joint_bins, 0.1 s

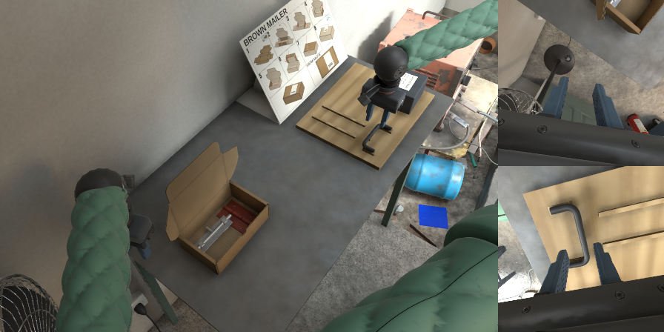R joints 52 49 -84 119 56 -81 -28, 573 -165 96, 1 1 -100, 99 17 1, 35. L joints 82 82 -101 106 84 -72 -36, 627 605 230, -3 -1 -100, -87 -49 3, 35. Torso joints 901. Camera 125 673 1041, 49 -38 -79, -67 -74 -6

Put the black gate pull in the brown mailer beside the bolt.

125 126 126 123 125 130 127 81 128 128 128 128 128 128 128 82 128
